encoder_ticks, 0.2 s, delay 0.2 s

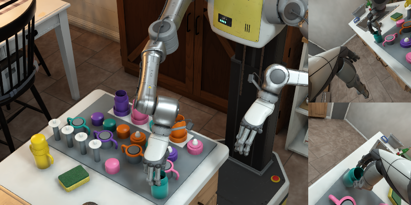R joints 85 0 -71 19 -112 47 -154, 804 149 97, 0 0 -100, 96 26 0, 42, tips 13 19 134, 26 77 136, 7 79 135, -11 44 71. L joints 28 76 -35 136 44 -76 65, 552 333 183, 0 0 -100, -100 -1 0, 104, tips 9 10 133, 25 -112 135, 7 -113 135, -11 -113 131. Torso joints 839. Base. Camera 1700 908 1366, -59 -51 -63, -63 77 -3
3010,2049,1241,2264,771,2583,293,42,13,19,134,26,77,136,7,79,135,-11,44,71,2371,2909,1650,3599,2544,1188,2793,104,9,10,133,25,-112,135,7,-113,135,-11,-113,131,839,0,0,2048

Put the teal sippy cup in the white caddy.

3029,2083,1232,2329,770,2617,330,24,16,43,129,24,68,133,7,66,132,-11,44,67,2371,2909,1650,3600,2544,1187,2793,104,9,10,133,25,-112,135,7,-113,135,-11,-113,131,839,0,0,2048
